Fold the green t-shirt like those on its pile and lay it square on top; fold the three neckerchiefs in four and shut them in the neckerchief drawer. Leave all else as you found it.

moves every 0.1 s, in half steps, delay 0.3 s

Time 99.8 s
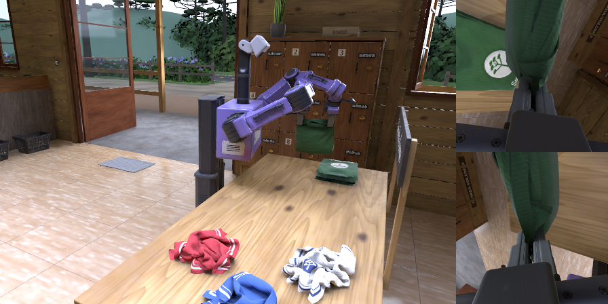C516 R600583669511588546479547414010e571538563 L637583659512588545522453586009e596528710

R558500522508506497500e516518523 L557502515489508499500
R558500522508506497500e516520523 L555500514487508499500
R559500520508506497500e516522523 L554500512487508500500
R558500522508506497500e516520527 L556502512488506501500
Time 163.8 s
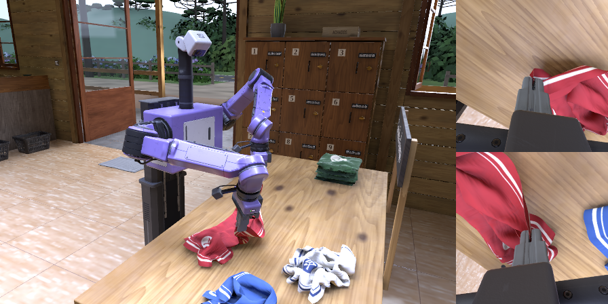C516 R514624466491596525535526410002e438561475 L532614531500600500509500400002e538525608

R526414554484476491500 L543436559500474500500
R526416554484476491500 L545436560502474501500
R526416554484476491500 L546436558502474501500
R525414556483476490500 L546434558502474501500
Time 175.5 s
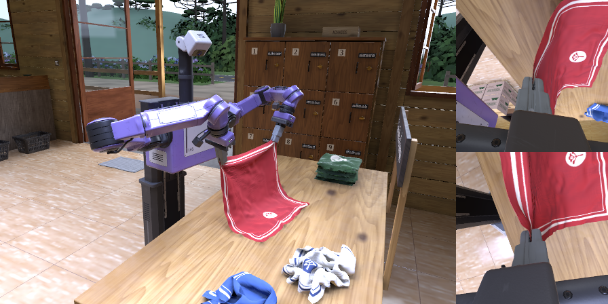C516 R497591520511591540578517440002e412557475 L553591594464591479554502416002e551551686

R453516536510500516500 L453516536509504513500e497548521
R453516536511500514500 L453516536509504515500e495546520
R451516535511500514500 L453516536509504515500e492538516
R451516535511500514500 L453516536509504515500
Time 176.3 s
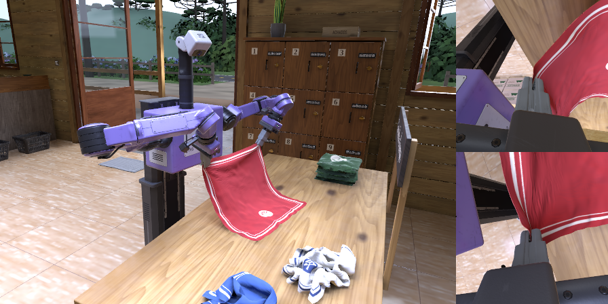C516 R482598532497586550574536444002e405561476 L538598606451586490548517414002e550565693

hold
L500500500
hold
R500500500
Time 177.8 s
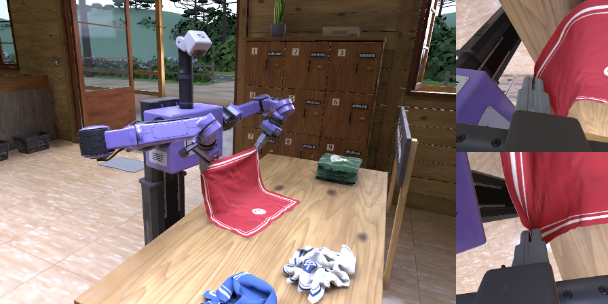C516 R482602531491584554572542445002e407562475 L538602604446584494546524414002e552560690

R531530470503500503500 L536528466504496502500
R536538470503500503500 L539538467505494503500
R538544469503500503500e536514493 L543544469505494503500
R540546470503500503500 L543548469506494505500
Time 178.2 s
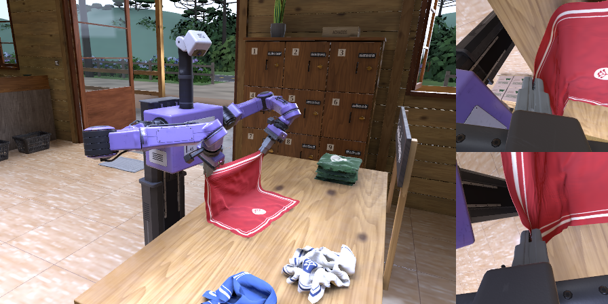C516 R486606526490584554572544446002e411562474 L544606599445583495546526415002e556556683

R540548470503500503500 L544548467506494505500
R541548468503500503500 L544548467507494503500
R541550468503500503500 L544548467507494503500
R542548471503500503500 L543548469507494503500
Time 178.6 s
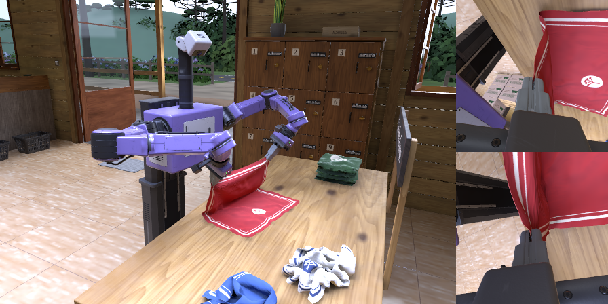C516 R492612522488582556571546447002e415563473 L549612594443582496548529417002e559554677

R542548471 L543548469507492503500e523506445
R542548471503502503500 L543548469505492503500e522514446
R539550472503502503500 L541548468505492503500e522518446
R537550473505502504500 L539550472506492505500
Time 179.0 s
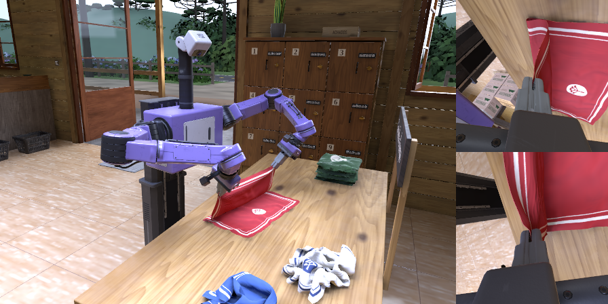C516 R499621516486581557570549448002e424566472 L557621588441581498550535421002e564552665

R536550475505502503500 L538550471506492505500
R536550475505502503500 L537550473508492506500
R536550475505502503500 L535550472506490505500
R536550475505502503500e543528507 L535550472508490506500
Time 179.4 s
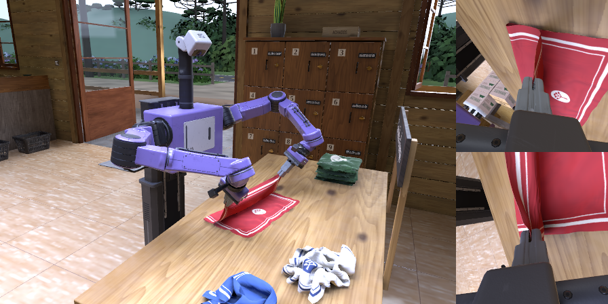C516 R505628512485579559568552448002e430568472 L563628584439579498552538424002e566554659

R535550476505502503500e545532507 L535550472506490505500
R535548476505502503500e545530507 L535550472506492505500
R532544479e543526511 L531544475506492505500
R529538480503502503500 L528538478506494505500
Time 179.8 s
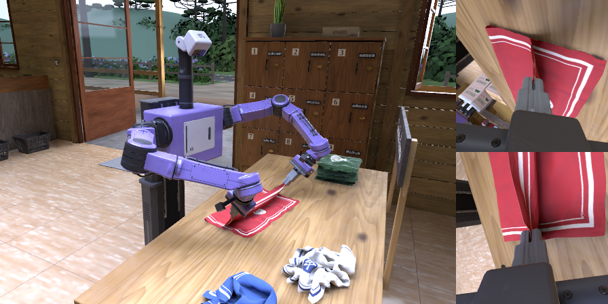C516 R510636508484577562567554450002e437571473 L569636579436577499554544428002e569558649

R525532483 L524532480
R525530485501500503500 L522530481505496503500
R523530484501500503500 L521532483505496503500
R522530486503500503500 L521530483
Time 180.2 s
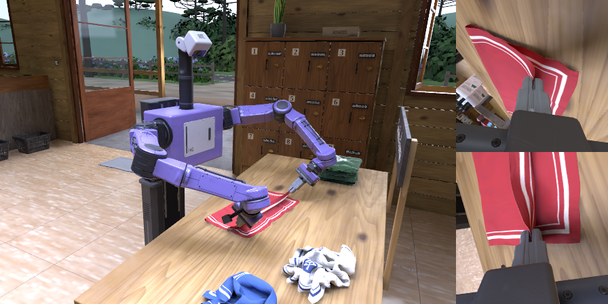C516 R516644504483575564565557450002e446576475 L574644575434575499556548432002e570565638

R516522490 L517522488504498502500
hold
hold
hold
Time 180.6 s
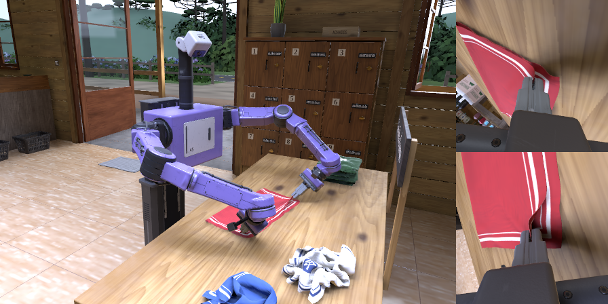C516 R519648501482574565565559451002e450579477 L577648572433574500556551435002e570568633

hold
hold
R500498500500500500516 L500498500500500500516
R501492498500500500522 L502492501500500500522
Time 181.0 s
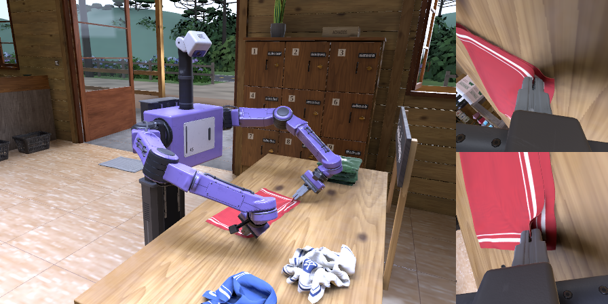C516 R520649501482574565565559451002e452580478 L578649572433574500556551435002e570570631

R502484490 L511484501
R507478481 L520476500
R508470477 L524468500
R506466478500500500504 L522466501500500500504
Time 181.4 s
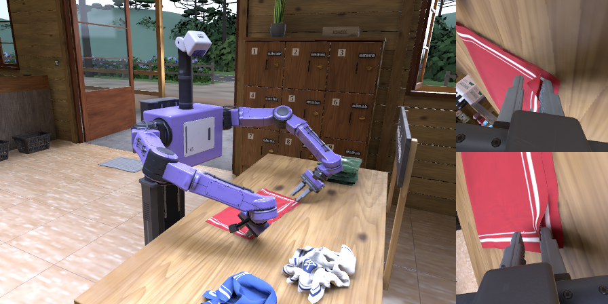C516 R520648501482574565565559451024e452579478 L578648572433574500556551435024e570570631

R505466480 L520466500
R505470485497502501500 L518470499498502499500
R507474510492512503500e484486492 L511478501495514496500
R504480539486524507500 L504486502490526489500
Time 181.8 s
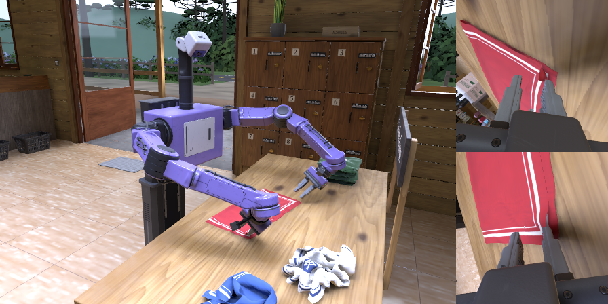C516 R521643497482574565565559451028e453577478 L582643572433574500556551435028e569568630

R502482563482534510500 L497490503487536485500
R502484572481540509500 L495492502484540482500e500482509
R502484573479540508500 L495494502484542482500e500486513
R503484574479540508503 L497494503484542482503
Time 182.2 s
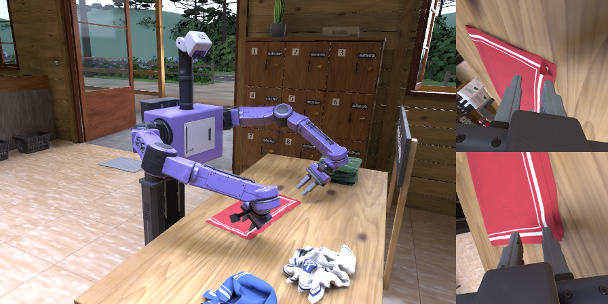C516 R522640500485576563559558444028e451575477 L583640572435576503552547429028e569567630

R502484573480540511500 L497494503484544482500
R502484573480540511500e493466501 L497494503483544484500
R500484572480540511500 L496494500483544484500
R502484573478540510500 L496494500484542482500
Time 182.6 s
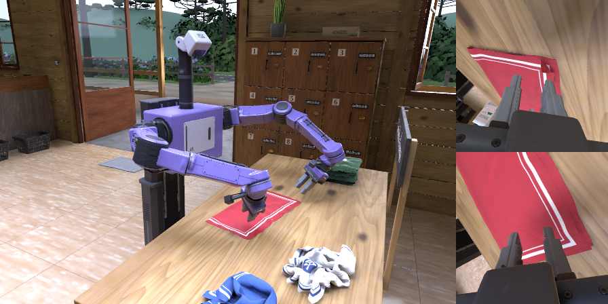C516 R522637511494583555542552426031e445569475 L583639572445583510538536415031e569564632

R502484573478540510500 L498492499484542482500
R500484572478540510500 L497494501484542482500
R500484572478540510500 L497494501483542484500e500492524
R498486572481542509500 L496494498484542482500
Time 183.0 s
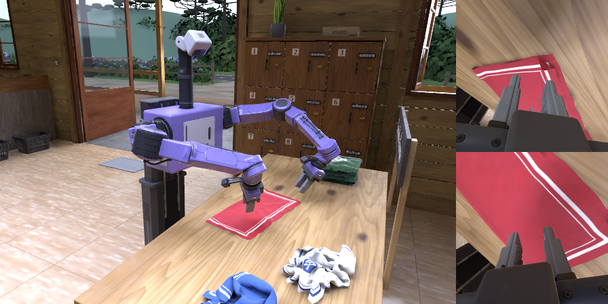C516 R523635523501589546520545413031e445563476 L582638572456589514519524405031e569561634

R500486572481542509500 L496492498484542482500
R498484572480540511500 L496492498484542482500
R498484572478540510500e549430560 L496492498483542484500
R499484570478540510503 L496492498483542484503
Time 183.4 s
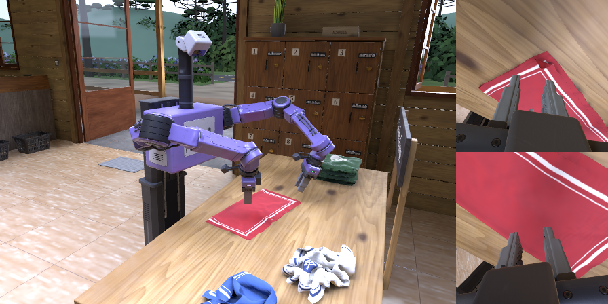C516 R523632536505594533494533406031e451550482 L582637572470594515495514401031e569558638

R498484572478540510500 L496494498484542482500e500502533
R498484572478542510500 L497492497484542482500
R496484571478542510500 L495492496484542482500
R496482571478542510500 L495492496484544482500
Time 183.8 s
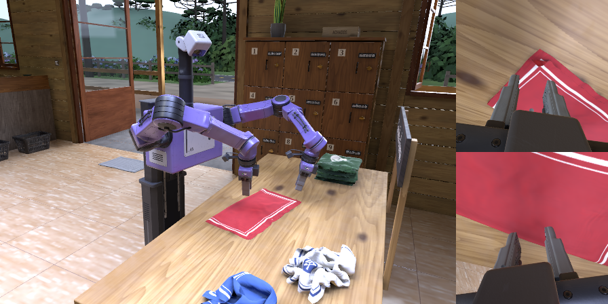C516 R523630546506598521474522406034e457542489 L581636572481597512475507403034e569557642

R496482571480540511500 L495490496484544482500
R496484566481538509500 L495492496483540484500
R497488549486528507500 L497494497488528488500
R498494528
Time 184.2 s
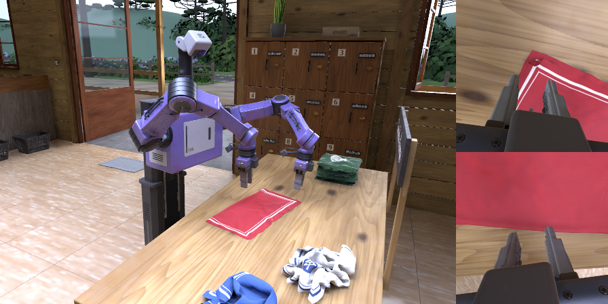C516 R523627558503600508452508413034e466530505 L580635571493600506453502412034e569558647

L499498497
L499500497500502500500
L499500497
hold
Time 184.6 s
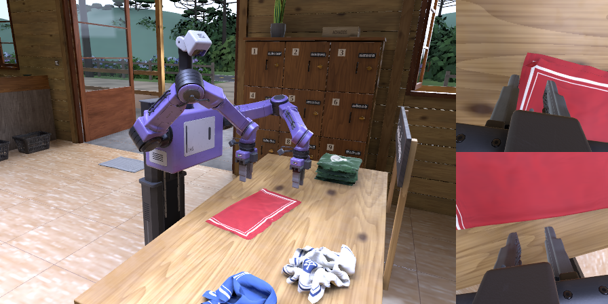C516 R523625566500600500440500420034e470525518 L580634571500600500440500420034e568558651

hold
R514512517e520514509 L500508500501500503500e503510497
R528524535e537524526 L499514497503500503500e504514491
R538534551e547532541 L500520496504502506500
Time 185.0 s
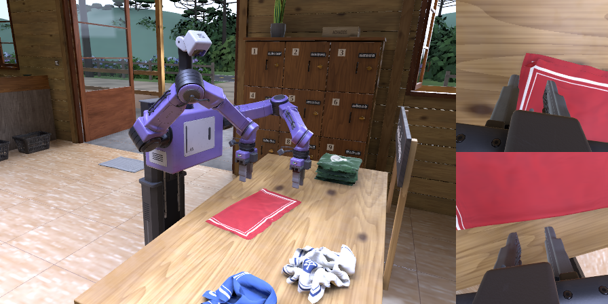C516 R523625566500600500439500420034e470525519 L580634571500600500440500420034e568558651

R542536557500502500500e550534549 L502522496504502506497
R543536559e547536550 L502524496504502506500
R541536559e545538551 L500522496504500506500
R541538559501502498500e542540552 L500522496506500507500
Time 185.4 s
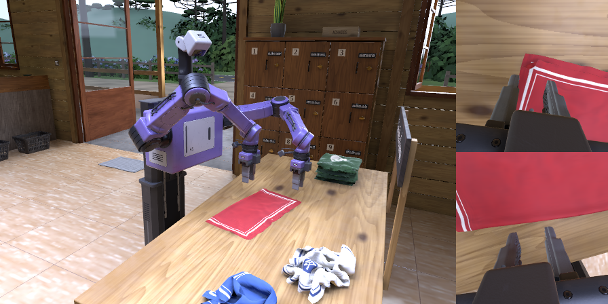C516 R528630572500600500439500421034e477529524 L580637570497600502439500421031e569560650

R540536556e542550539 L500522496
R530526540e536558503 L502516496503500503500
R516514523e531568466
Re524574443
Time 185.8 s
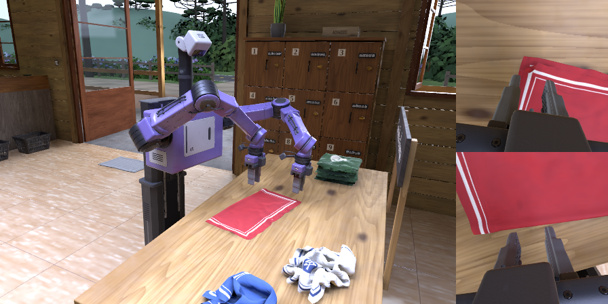C516 R534635580500600500438500421034e482534530 L580640570494600504439500421031e569561647

Re520580437
Re517588439
Re514596445
Re511602452
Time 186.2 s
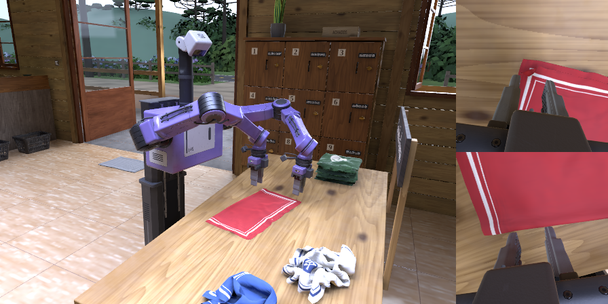C516 R537637584500600500438500421034e488544528 L580641569493600505439500421031e570562646

R503500499500500500497e507604461
R509508509e508592484 L498504499502500501500
R522518528e515568520 L499510497503500503500
R535530545498502499500e520558547 L500516496504502506500
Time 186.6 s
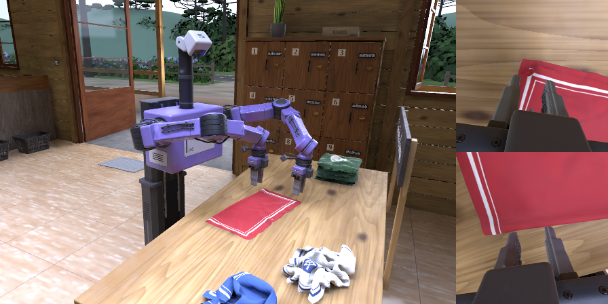C516 R537637584500600500438500421031e490563517 L580641569493600505439500421031e570562646

R540536556e524548564 L502520496504502506500
R542538557e520544571 L502522496504502506500
R542538557501502498500e519538575 L500524496506500507500
R534532546 L500522496
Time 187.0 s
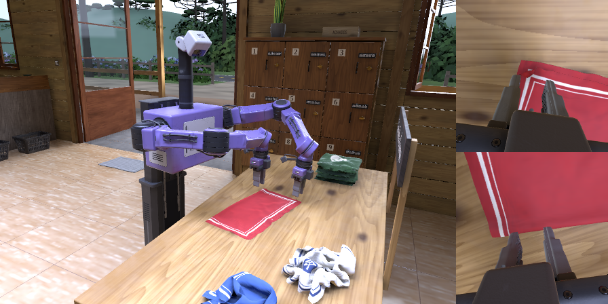C516 R541640588500600500438500422031e492571519 L580643569491599507439500421031e570563644

R522528530 L499520497
R509522513 L500518500
R502520505 L500516500
R499518502 L500516500
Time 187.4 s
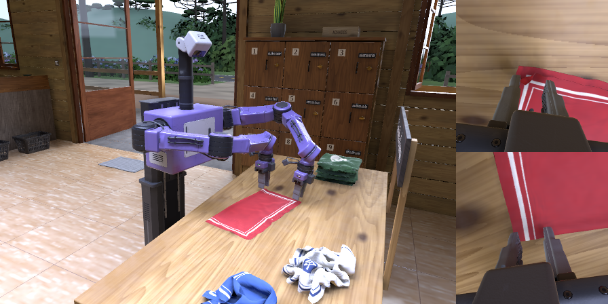C516 R547647597500600500437500422031e496579532 L580647568488599509439500421031e570566641

R500518500500500500500 L500516500
R500518500 L500516500
R500518500 L500516500
R500514500 L500514500
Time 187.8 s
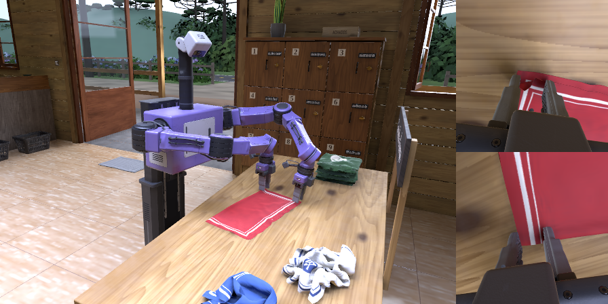C516 R548650598500600500437500422031e496580533 L580650568488599509439500421031e570566640

R500508500500500500497
L500504500500500500497
hold
hold
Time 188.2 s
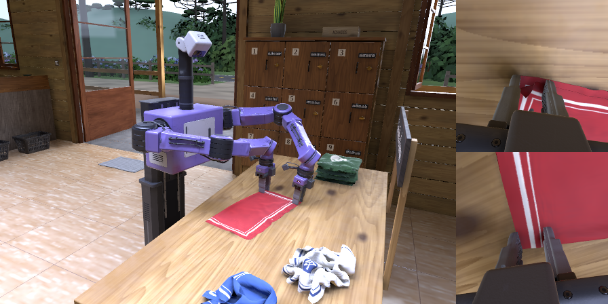C516 R548652598500600500437500422031e496581534 L580652568488599509439500421031e570567640

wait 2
R497502497 L499502497
R496502494500500500495 L495502496500500500495
R494502493 L494502493
R494502493500500500494 L494502493500500500495
R494502493 L494502493
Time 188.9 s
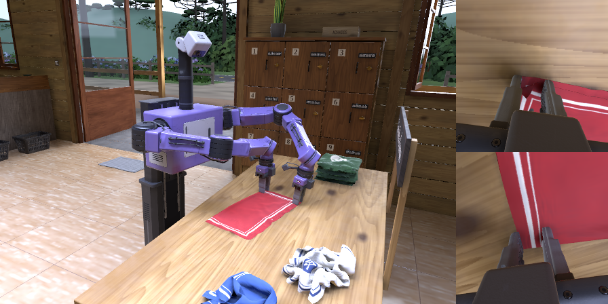C516 R548652598500600500437500422028e496581534 L580652568488599509439500421028e570568640

R495502491 L494502493
Re496508489
hold
hold
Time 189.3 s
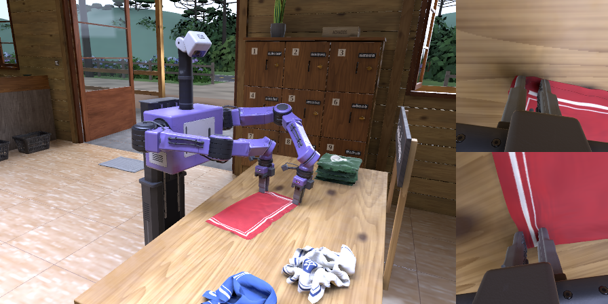C516 R547652597501600500437500422018e495581532 L580652567488599509438500421018e570567639

R499502497500500500491 L498502499502500501491
R498502499499500502491 L500502500502500501491
R498504499499500502495 L500504500500500500493
R501504498500500500495
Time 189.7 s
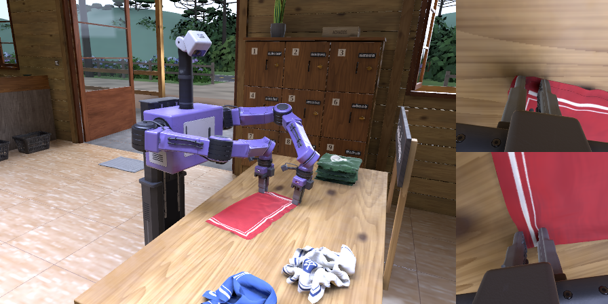C516 R546652596501600500437500422018e495581531 L579652567488599509439500421018e570567638

R501502498500500500500 L500504500500500500495
hold
hold
hold
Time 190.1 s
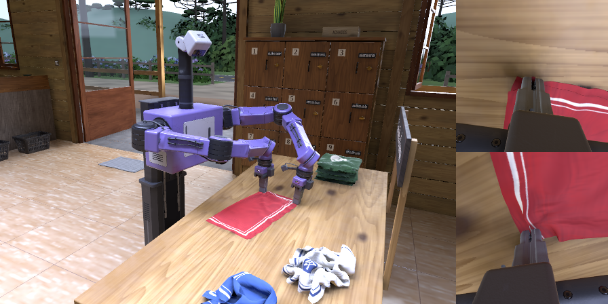C516 R546652596500600500437500422002e495582531 L579652567488599509439500421003e570567638

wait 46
R506502505503500497500
R512502512510500493500 L500502500
R514500517513500491500
R515500520516500490507 L500502500500500500510
R510494516513500491500 L500496500500500500509
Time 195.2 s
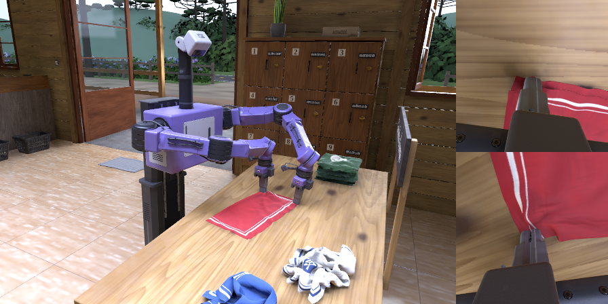C516 R546652596501600500437501422002e495582531 L579652567488599509439500421000e570567638

R507490510510500493508 L500492500500500500513
R503486503507500494500 L500486500
R497480497504500495506 L498480499500502500514
R480468476501500498500e492486461 L492468494498514499500
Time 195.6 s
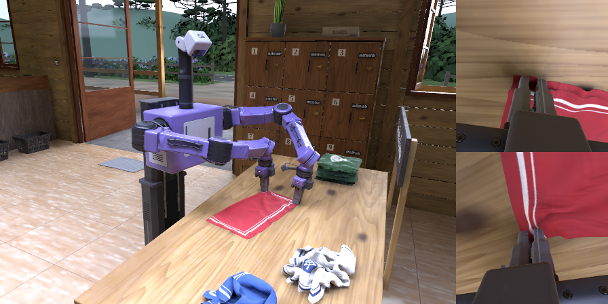C516 R548652599506599508437510423015e495582529 L579652567488599509439500421008e570567638

R463456452497498501506e486472441 L487458490495526497507
R448446432496498505500e478460424 L483450485493534497500
R440442424495498506505e473456419 L479446484494538495507
R438438423493498506500e467452423 L480444482492540494500e498484508
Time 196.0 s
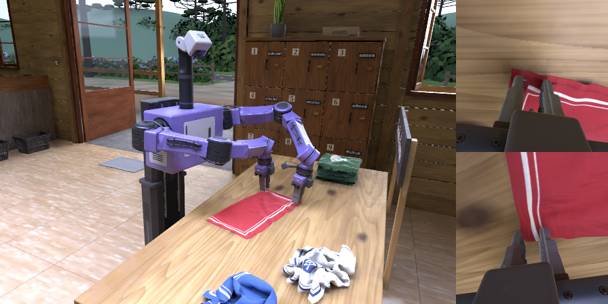C516 R547648598508599510437513423027e493580523 L579648566488599509436500423030e570565639

R438440423493498506506e464452426 L479444484492540494508e498486508
R437440422493498506500e458450428 L481446485492540494500
R437440422492498507506e456450433 L481446485494540495507
R437438422492498507500e453450439 L480444482494540495500
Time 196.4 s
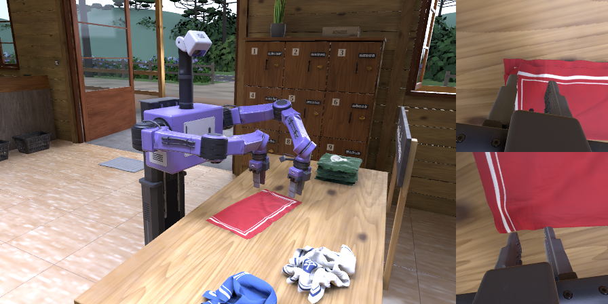C516 R539640587506599508438510422033e490575514 L576641564492599507423499436038e570562640

R437438421492498507506e448448441 L479444484494540495507
R439440421492498507500e443452441 L480444482492540494500
R441442427493498506500e443456447 L481448485494538495500
R456458447494498504500 L485462489495528497500
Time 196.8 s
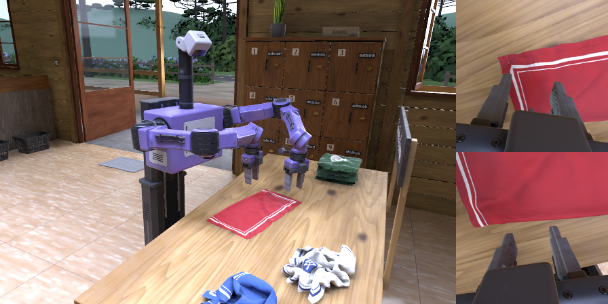C516 R528629574503600504439505421050e480565500 L572631561497600504409499458059e569559641

hold
R490492489
L500500500500502500500
R500500500499500502500
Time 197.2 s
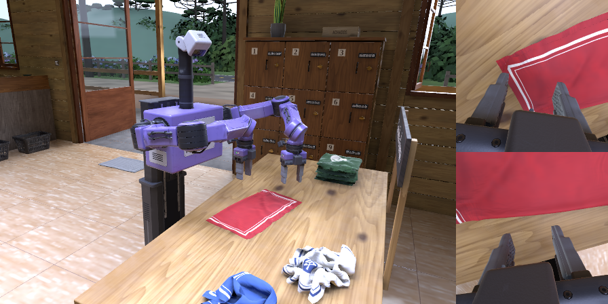C516 R520621564501600501439502420051e473560493 L570624559500600501403500475060e569557642

hold
hold
hold
R482500463500504500500
